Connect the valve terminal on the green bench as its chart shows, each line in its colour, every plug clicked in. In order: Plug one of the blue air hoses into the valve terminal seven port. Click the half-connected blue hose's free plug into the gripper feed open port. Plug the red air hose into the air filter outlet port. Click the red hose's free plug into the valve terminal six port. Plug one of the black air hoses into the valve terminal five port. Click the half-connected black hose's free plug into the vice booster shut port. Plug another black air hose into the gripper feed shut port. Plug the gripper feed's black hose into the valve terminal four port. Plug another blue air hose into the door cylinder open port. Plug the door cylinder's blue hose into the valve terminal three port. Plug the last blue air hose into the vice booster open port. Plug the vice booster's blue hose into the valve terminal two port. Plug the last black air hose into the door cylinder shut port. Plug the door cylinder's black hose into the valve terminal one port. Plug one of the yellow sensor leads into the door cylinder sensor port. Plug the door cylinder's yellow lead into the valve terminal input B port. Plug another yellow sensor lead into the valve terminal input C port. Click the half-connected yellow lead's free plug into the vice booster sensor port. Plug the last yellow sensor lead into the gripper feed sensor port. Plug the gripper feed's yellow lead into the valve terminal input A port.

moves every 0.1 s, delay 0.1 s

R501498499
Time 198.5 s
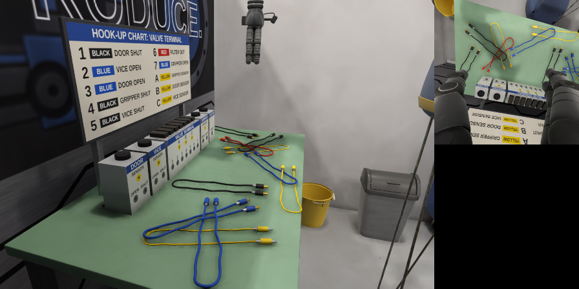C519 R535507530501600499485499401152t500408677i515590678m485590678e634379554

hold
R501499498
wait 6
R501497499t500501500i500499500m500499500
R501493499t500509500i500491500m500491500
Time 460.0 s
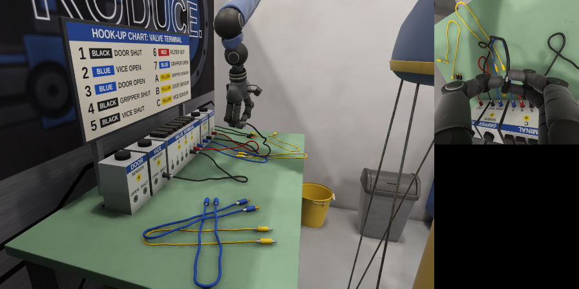C519 R520567494512596526445528421006t500484658i515511660m485514660e541432559

R453529487503483500500
R453530488503484500500
R454532490502486501500e478519467
R458536494501488501500e482519471
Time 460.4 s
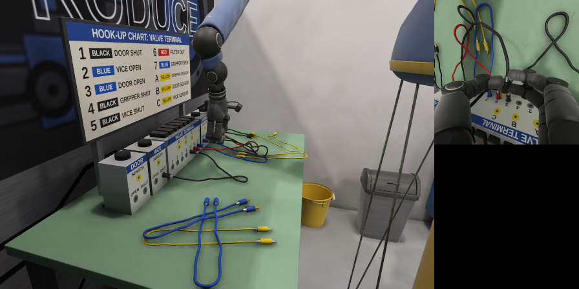C519 R500580489507594533467533412006t500484658i515511660m485514660e527437542

R467535502501492501500e490522482
R478534510e500530496
R485526513e505526504
R487516512e504515504
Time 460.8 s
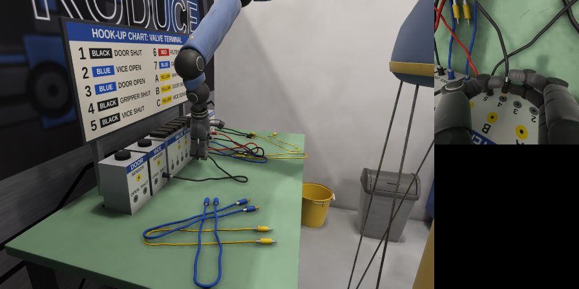C519 R484595490503594535478535409006t500484658i515511660m485514660e522447533

R489505507
Rt500520487i500483490
Rt500517490i500485492m500484492
R502499499500500501500t500515491i500487493m500486492
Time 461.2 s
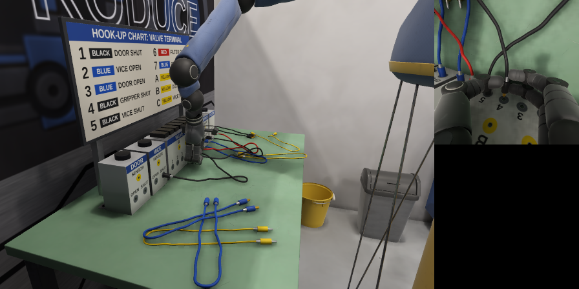C519 R480600493502594535477534409006t500484658i515511660m485514660e522450533

hold
Rm500485492
hold
R499497499
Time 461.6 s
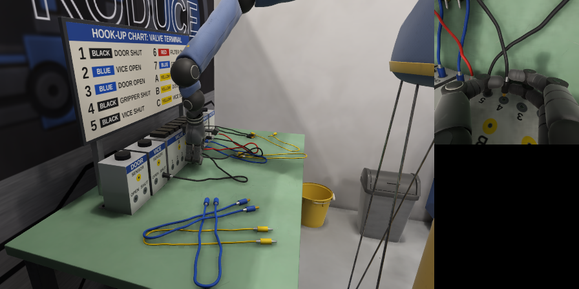C519 R480600493502594535477534409006t500484658i515511660m485514661e523450534

R497496499
R496496500
R497498500
R497500501
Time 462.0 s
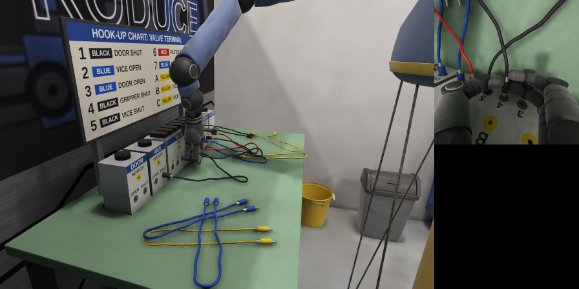C519 R479600493502594535477534409006t500484658i515511660m485514661e522450534

R498501501
R498500501
R498498500
R497498500
